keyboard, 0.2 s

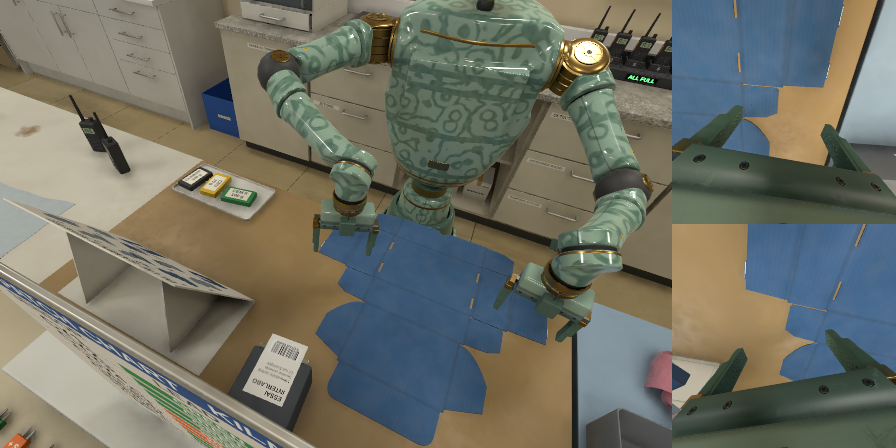R 39 605 513, -5 100 -7, 100 5 -2, 110. L 408 608 343, 0 100 0, 83 0 -56, 110. Base. Camera 717, 3 72 70, 100 -4 0

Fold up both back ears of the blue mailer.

R> a4 f4 w9 i2 e8 l1
